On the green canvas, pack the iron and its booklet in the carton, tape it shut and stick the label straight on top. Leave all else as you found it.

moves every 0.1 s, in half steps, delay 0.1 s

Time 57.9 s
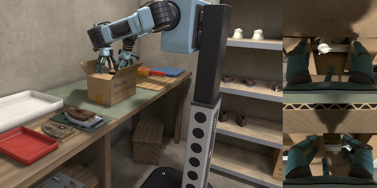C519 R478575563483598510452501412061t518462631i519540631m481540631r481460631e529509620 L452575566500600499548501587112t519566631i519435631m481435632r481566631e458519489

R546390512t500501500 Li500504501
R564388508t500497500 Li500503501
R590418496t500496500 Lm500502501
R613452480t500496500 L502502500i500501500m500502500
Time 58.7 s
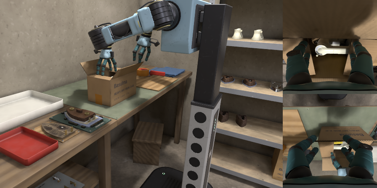C519 R505556560481598510452500412063t519460631i519540631m481540631r481460631e536499628 L452577566500600500548500588112t519566631i519436632m481436632r481566631e459521490

R504560508 Lm500501500
R467538523 Lm500499500
R447512534 Lr500501499
R436494538m500501501
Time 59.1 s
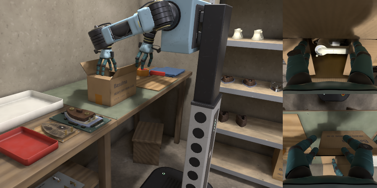C519 R506565561483598510452500412063t519460631i519540631m481540631r481460631e537504628 L452577566500600500548500587112t519566631i519435632m481435631r481566632e459521490

R432492541 Li500499499r500502499
R430498539 Lt500500499
R432512539r500501500
R434526537 Li500499500
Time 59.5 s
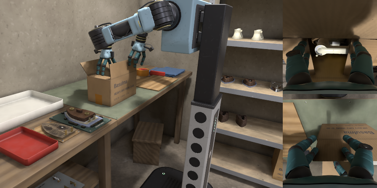C519 R495564567483598510452500412063t519460631i519540631m481540631r481459631e539503629 L453577567500600500548500587112t519566631i519435631m481435631r481567631e459521490

R443540534500500500500e496510496
R451550528498500498500r500501501e494514494 Lm500499500
R467548521492502488500m500499500
R480540511487502477500m500499500 Lr500500501
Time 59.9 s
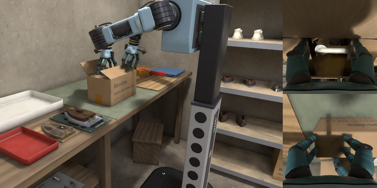C519 R486570572484598509452500412063t519460631i519540631m481541631r481460631e538504629 L453577566500600500548500587112t519566630i519434631m481434631r481567631e459521490

R492526506489500480500 Lt500500501m500499499
R498514500492500488500 Lr500499500
R500510500
Rr500501500
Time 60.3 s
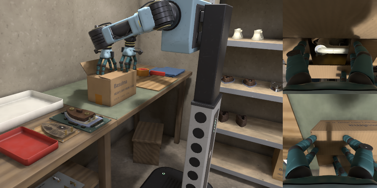C519 R484573573495600503451500413064t519460631i519540631m481540631r481460631e537506628 L453577566500600500548500587112t519566631i519434631m481434631r481567631e459521490

hold
hold
L483462481502500504500
Rt499501500 L467422465504500508500
Rm500499500 L452390454508500512500
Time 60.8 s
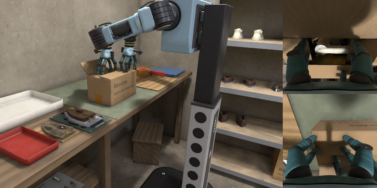C519 R484573573495600503451500413064t519460631i519540631m481540631r481460631e537506628 L453577566500600500548500587112t519566631i519434631m481434631r481566631e459520490

L444382456508500512500
L423404483506500512500e481446481
Ri500501501 L401434516504500510500
L384464546504500510500
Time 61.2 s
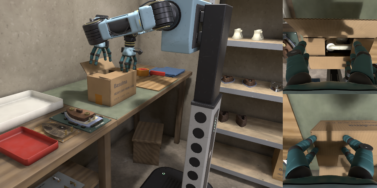C519 R484573573495600503451500413064t518460631i519540631m481540631r481460631e537506628 L443558560493600505549499587112t519566631i519434631m481434631r481566631e455513482

L386488558504500508500
L412526547
Rr500501499 L447554528504500506500
L492558502506500504500
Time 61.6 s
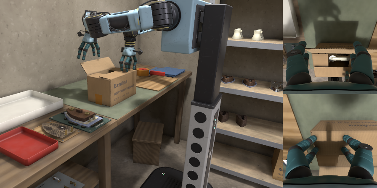C519 R484573573495600503451500413063t518460631i519540631m481540631r481460631e537506628 L425555568489599506549500587112t519566631i519434631m481434631r481566631e456508492

Ri500501500 L529540479506500502500
L558524462506500496500m500502501
Ri500501500m500501500r500499500 L576518449506502492500e485528423
R502498496500500500500m500501500r500499501 L502500496502500500500t500499500m500504502
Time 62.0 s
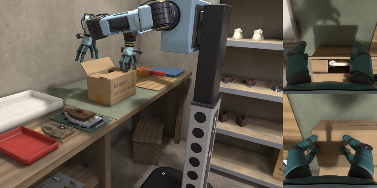C519 R484573574495600502451500413064t518461631i519541631m481540631r481461630e537506628 L423559569486599509549499587112t519566631i519434631m481431630r481565631e456510491

Rm500501500
Rt500499500 L500500498m500504502
R502500496i500499500 Lm500504502r500500501
Lm500504502
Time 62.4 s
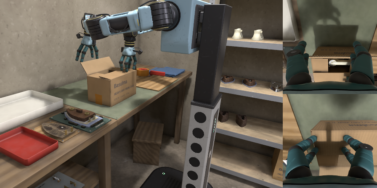C519 R484573573495600502451500413064t518460631i519541631m481540631r481460631e537506628 L423558568486599508549500587112t519565631i519434631m481433630r481566631e456510492

Lm500504502r500499501
Rr500501500 L500502498m500504502
R502506496500500500500 L486502503500498500500r500499500
R502508496 L478506507498498498500m500505502
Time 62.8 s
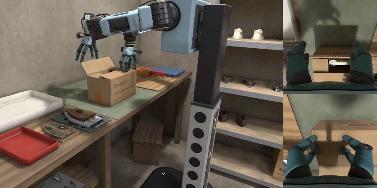C519 R484573573495600503451500413064t518460631i519540631m481540631r481459631e537506628 L423558568486599509549499587112t519565631i519434631m481433631r481566631e456510491

Rr500502500 L486528503
R502508496500500500500m500501500 L506544494500500498500m500499499
L533534479502500498500
R502506496 L551510468506502498500m500497499
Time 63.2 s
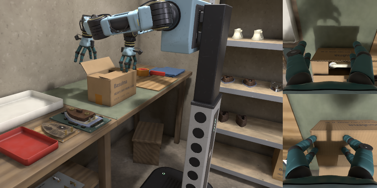C519 R484573573495600503451500413065t518460631i519541631m481540631r481459631e537506628 L421560569487599507548500588112t519565631i519434631m481438633r481565632e457511494

Rr500503500 L564492458506502496500m500498499e485514433
Rt500501500 L568484457508502494500
L568484455510502488500
Rr500504500 L568490453515502483500
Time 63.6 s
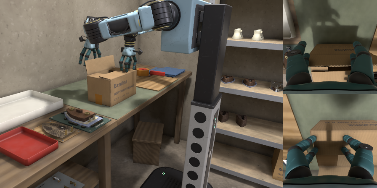C519 R484573573495600503451500413065t518459631i519540631m481540631r481459631e537506628 L430562564488599511549496587112t519565631i519434631m481434631r481566631e455514484

Ri500499500r500504501 L566496453519502477500
Rt501501501 L566506453521504475500
Rm500501501 L568510451523502471500
L570510451523500469500
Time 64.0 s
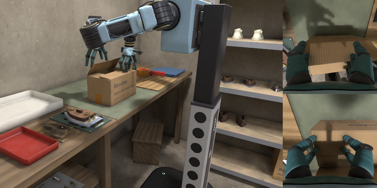C519 R484573573495600503451500413064t519459631i519540631m481540631r481459631e537506628 L441561557499598522550482585112t519565631i519434631m481435631r481566631e455518471

L570508451521500467500e517518417
Rm500499500 L564508454519500469500
Rt500502500r500502500 L547516466515500475500
R506498502 L531526479511500482500
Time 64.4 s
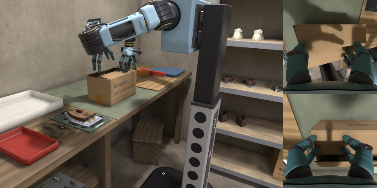C519 R484573573495600503451500413064t519459631i519540631m481540632r481461632e537506627 L452562550514593534547464581112t519565631i519434631m481433630r481566631e458521457

R515464521498498500500r500501499 L516534491
R526436545m500500499 L508534496i500501501
R539440580498498498500t500500499r500499499 L506524498
R548466604500498498500t500499500r500498500 Lm500501501
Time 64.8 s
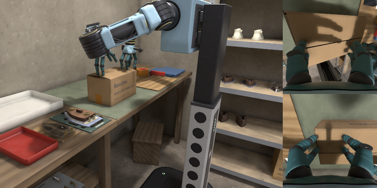C519 R485569576495600503452500412062t519461631i519540631m481540631r481463631e540504630 L456566547520590538545457579112t519565631i519434631m481434631r481566631e460523452

R553490622500498498500r500498500 Li500502500
R555502628500498498500 L504508500
R557508628500498496500m500500501
R555508628500496496500r500499500e601492522
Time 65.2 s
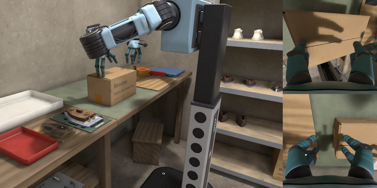C519 R492565595495600502453499412063t519460631i519540631m481540630r481461631e557501639 L456567547520591537545458579112t519565631i519434631m481434631r481566631e460523452

R555508628e599486516 Lm500502500
R555508630
R553508630500498498500
R553508630 Li500502501
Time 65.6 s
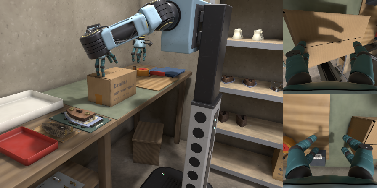C519 R501566617496600501455499411063t519460631i519540631m481540631r481460631e574500642 L456567547520591537545458579112t519565631i519434631m481434631r481566631e460524452

R553508630500498498500
R553508628502498498500 Lm500502501
R555508628502498498500 Li500503501
R555508628502498498500
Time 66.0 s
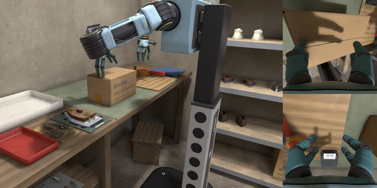C519 R509568639497600500456499410063t519460631i519540631m481540631r481460631e586500642 L456567547520591537545458579112t519565631i519434631m481434630r481566631e460524452

R553512628500498498500
R553520626502496498500
R553538618 Li500503502m500503502
R554554612502498498500
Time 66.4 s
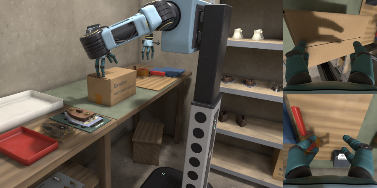C519 R518570661498600500457499410063t519460631i519540631m481540631r481460631e591500641 L456567547520591537545458579112t519565631i519434631m481434631r481566631e460524452

R554570602502498498500e480514503
R552582596502498498500e470516503 Lm500503501
R553588590502498498500
R549584582502498498500
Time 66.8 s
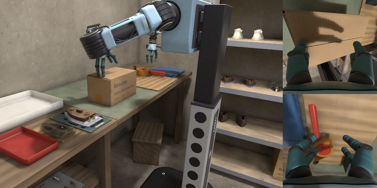C519 R526581679499600499459499409063t519460631i519540631m481540631r481460631e589502641 L456567547520591537545458579112t519565631i519434631m481434631r481566631e460523452

R534560555
Lm500504501
R506510506
Li500504501
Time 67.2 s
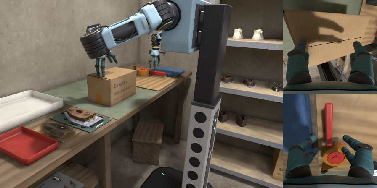C519 R533592691500600499460499408063t519460631i519540631m481540631r481460631e583506641 L456567547520591536545458579112t519565631i519434631m481434631r481566631e460523452

hold
hold
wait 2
R496498496 Li500503501
hold
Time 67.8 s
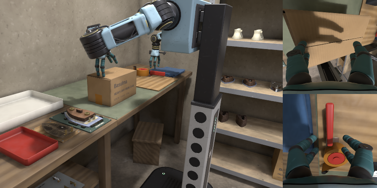C519 R533592691500600500460500409063t519460631i519540631m481540631r481460631e583506641 L456567547520591536545458579112t519565631i519434631m481434631r481566631e460523452

hold
hold
hold
R500518498t500511499i500488500m500489499r500512500
R502538498 Lm500503502
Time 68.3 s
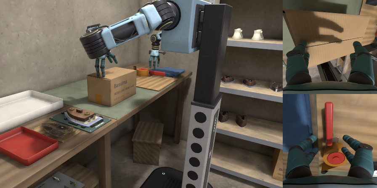C519 R532592690500600500460500409063t519460631i519540631m481540631r481460631e583506641 L456567547520591536545458579112t519565631i519434631m481434631r481566631e460523452

R502554498t500512500i500488500m500488500r500512500
R500556498t500512500i500488500m500488500r500512500
R500556498t500511500i500488500m500488500r500512500
R502554496t500512500i500488500m500488500r500512500
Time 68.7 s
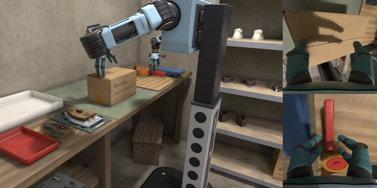C519 R533599690500600499460499409039t519473631i519528631m481529631r481472631e580510641 L456567547520591536545458579112t519565631i519434631m481434631r481566631e460523452

R502538496t500510500i500490500m500488500r500511500
Rt500506497i500490496m500490496r500510496
Rt500515492i500474486m500477488r500525487 Lm500503501
Rt500524485i500462474m500464476r500537475
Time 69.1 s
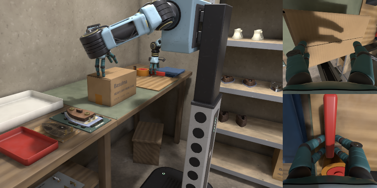C519 R533607690500600500459500409018t519484632i519518632m481517632r481483632e576514640 L456567547520591536544458579112t519565631i519434631m481434632r481566631e460523452

R500502498r500537475
R500502498 Lm500503500
hold
Rt499523488 Li500502501
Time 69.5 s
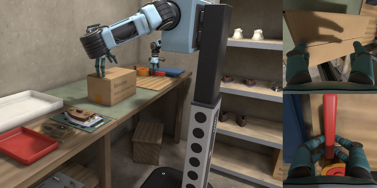C519 R533607690500600500459500409015t519484629i519516630m481515630r481484630e576514640 L456567547520591536545458579112t519565631i519435631m481435631r481566631e460523452

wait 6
Lm500503502
R500496498
R500472498
R498444498500500500500
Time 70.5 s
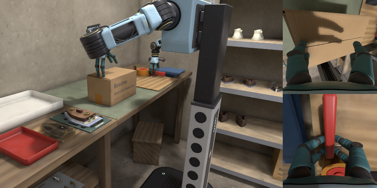C519 R533607690500600500459500409015t518484629i519516630m481515630r481484630e576514640 L456567547520591537545458579112t519565631i519434631m481434631r481566631e460523452

R494420498502504504500
R482412497504512512500e540454508
R462426501505526526500
R442448504506540540500
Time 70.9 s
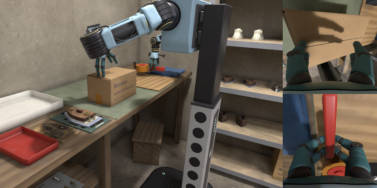C519 R531595691497600501456500410015t518484629i519516630m481516630r481484630e582508641 L456567547520591536544458579112t519565631i519434631m481434631r481566631e460523452

R428466505504550550500
R426470505502554554500
R428468503500556556500
R432462501498556556500
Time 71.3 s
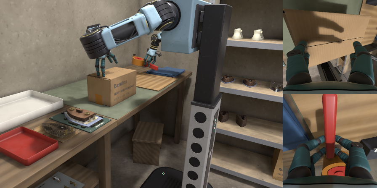C519 R519590692473596507434487426015t518484629i519516630m481516630r481484630e586506641 L456567547520591536544458579112t519565631i519434631m481434631r481566631e460524452

R436456502494556556500
R440452500490556558500
R446448500486554557500t501522489
R452446498482552557500
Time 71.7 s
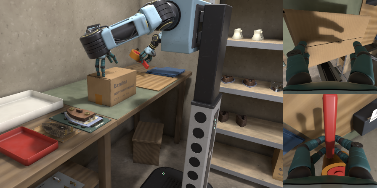C519 R507583692449584516422462451015t518485629i519516630m481516630r481484630e590505641 L456567547520591536544458579112t519565631i519434631m481434631r481566631e460523452

R458444498478552555500
R462442499476550555500
R468442497474550555500 Lm500504501
R474440497472548555500
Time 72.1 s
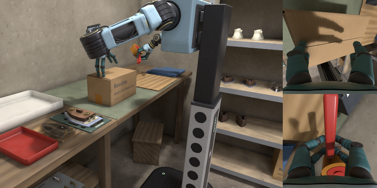C519 R500575693431568524428433482015t519485629i519516630m481515630r481484630e594504640 L456567547520591536544458579112t519565631i519434631m481434631r481566631e460523452

R480440495468546553500
R484440493466542553500
R488442492464540553500
R494444490462540551500
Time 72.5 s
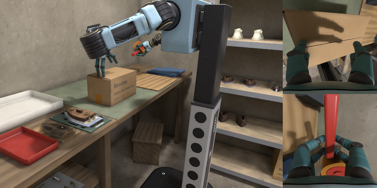C519 R496565693420551532451414515015t519485629i519516630m481515630r481484630e598503639 L456567547520591536544458579112t519565631i519434631m481435631r481566631e460524452

R498446490458538550500e522498491
R500448490458538550500e520498491
R502452488456534550500e518496491
R507454486454534548500t499522490i500463475r500538475e516492493
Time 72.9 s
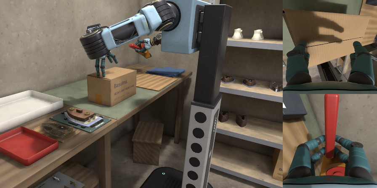C519 R495556692416537540483413546015t519485629i519516630m481515630r481483630e602502638 L456567547520591536544458579112t519565631i519434631m481435631r481566631e460524452

R511456484452530548500
R513458484452530548500
R515462485450528546500
R515466483450528546500
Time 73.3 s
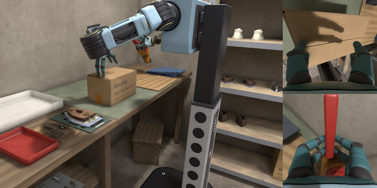C519 R497549690415526546517430569015t519485629i519516630m481515630r481484630e606500636 L456567547520591536544458579112t519565631i519434631m481435631r481566631e460524452

R517468483448526546500 Lm500503502
R519470481448524546500
R519474479446524546500e512482494
R521476477446522546500e510478494 Li500503500e502500498
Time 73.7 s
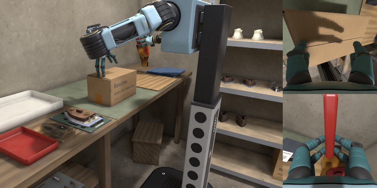C519 R500544688417519552543463582015t519484629i519516630m481515630r481484630e609498635 L456567547520591536544458579112t519565631i519434631m481435632r481566631e460524452

R521478477444522546500 Lm500502501
R521480475444520546500
R521480475444520546500 Li500503501
R521482477448520542500
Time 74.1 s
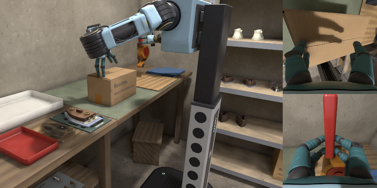C519 R503541684419516557558504581015t519484629i519516630m481515630r481484630e611494634 L456567547520591536544458579112t519565631i519434630m481434632r481566631e460523452

R515488483463514531500 Lm500502500
Li500503502
hold
R500496496
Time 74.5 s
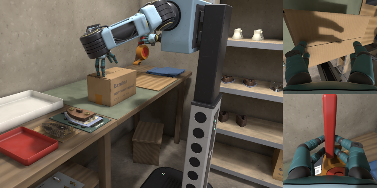C519 R506539682421515560561530573015t519484629i519516630m481515630r481484630e613492633 L456567547520591536544458579112t519565631i519434631m481435631r481566631e460523452

R500496496500500500500
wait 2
L502506500
L502506502 B500501500
L502506504 B500502500
L502506506 B499503499
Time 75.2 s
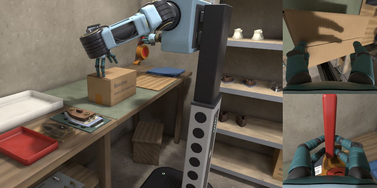C519 R505539682421515560561531573015t519484629i519516630m481515630r481484630e613492633 L456567547520591537544458579112t519565631i519434631m481434631r481566631e460523452

L502506510 B498504499
L502506512 B498505500
L501506516 B497506500
L501506518 B497507500
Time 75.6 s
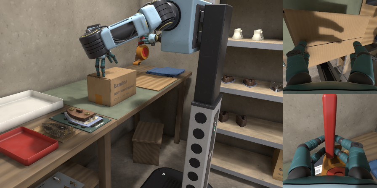C519 R505539680422515560562530573015t519484629i519516630m481515630r481484630e613492631 L456567547520591536544458579112t519565631i519434631m481434631r481566631e459524452

L503506520 B496507500
L503506522 B496508500
L505506524 B496509500
L505506526i500502501 B496510500
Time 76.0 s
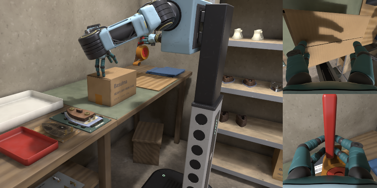C519 R505539677422515560562530573015t519484629i519516630m481515630r481484630e612492627 L456567547520591536544458579112t519565631i519435631m481435631r481566631e459524452

L503506528 B495511499
L505506532 B494512499
R502496496 L505506534m500501501 B494512500
L505506536 B494512500
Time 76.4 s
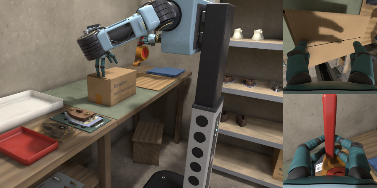C519 R505539672422515560562530573015t519484629i519516630m481515630r481484630e612492622 L456567547520591536545458579112t519565631i519435631m481435631r481566631e457525452

L505506536i500501501m500500501 B494513500
Rt500521490i499463475m499465476r499537474 L507506538 B494514499
L507506538m500501500 B494514499
L504506540m500501500 B493515500
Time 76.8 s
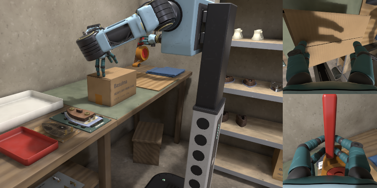C519 R505539666422515560562530572015t519484629i519516630m481515630r481484630e612492616 L456567547521591536545458579112t519565631i519434632m481434632r481566631e457525452

L506506542 B493515500
L506506542i500502500 B493515499
L506506542 B493515499
L506506544m500501500 B493516500
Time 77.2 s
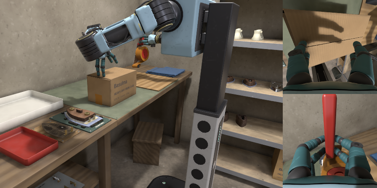C519 R504539658422515561562530572015t519484629i519516630m481515630r481484630e611492609 L456567547521591536545458579112t519565631i519434632m481434631r481566631e456526452

L506506544m500501500 B493516500
L506506544 B493515499
L506506544 B493515499
L506506544i500503501 B493516500
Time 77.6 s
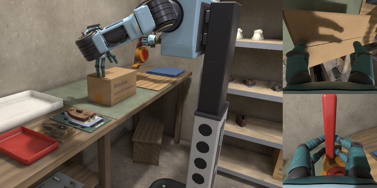C519 R504539651422515561562530572015t519484629i519516630m481515630r481484630e611492601 L456567547521591536545458579112t519565631i519434631m481434631r481566631e456525452

L506506544 B493516500
L506506542 B493515499
L506506542m500502501 B493514499
L506506542i500504502e513492539 B493514500
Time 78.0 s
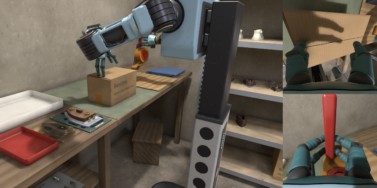C519 R504539644422515561562530572015t519484629i519516630m481515630r481484630e610492594 L456567547521591536545458579112t519565631i519433630m481434631r481566631e457524452

L506506540i500505502 B494514500
L507504538m500503501 B494513499
L505504536 B494513499
L507506536i500506503m500504502 B494512500
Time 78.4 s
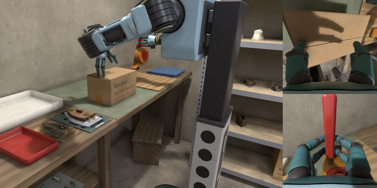C519 R503539637422515561562530572015t519484629i519516630m481515630r481484630e610492587 L457567548521591536545458579112t519565631i519432630m481433630r481566631e458522453

L507506534i500507503 B495512500
L507506534m500505502 B495511500
Rt501521491i499463475m499465476r499537475 L505506532 B495510499
L505506528 B496509500
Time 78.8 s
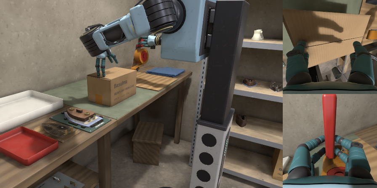C519 R503539631422515561562530572015t519484629i519516630m481515630r481484630e609492581 L457567548521591536545458579112t519565631i519433631m481433631r481566631e460521453

L507506526i500508503m500505502 B496509500
L505506524 B497508500
L503506522 B497507499
L503506520 B497506499
